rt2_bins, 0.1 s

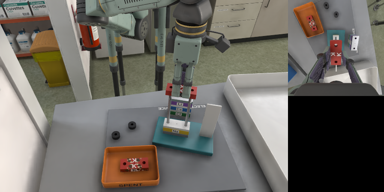R 743 153 215, 0 0 -100, -97 23 0, 31. Base. Camera 1163 66 559, -74 -2 -67, -1 100 -2

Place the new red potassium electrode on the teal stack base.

0 128 128 126 128 128 128 212 128 128 128
